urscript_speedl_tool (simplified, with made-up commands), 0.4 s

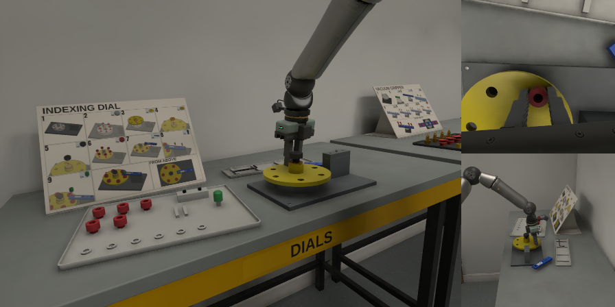R 168 194 727, -7 99 12, 83 0 55, 25. Camera 260, -1 22 98, 100 6 0

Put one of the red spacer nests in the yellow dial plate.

speedl(in_tool([0.000, 0.000, 0.001, 0.00, 0.00, 0.00]), a=5)
rq_move(163)
